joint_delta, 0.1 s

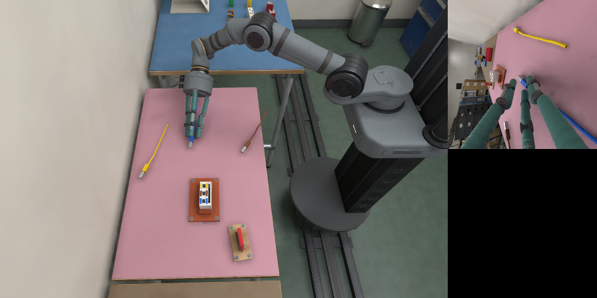R joints -8 32 69 62 27 99 47, 689 74 23, 12 86 -49, 82 -37 -44, 28. Torso joints 694. Base. Camera 594 672 811, -1 -56 -83, -100 2 0

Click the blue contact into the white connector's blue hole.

R495497508495507489505501 B500500500
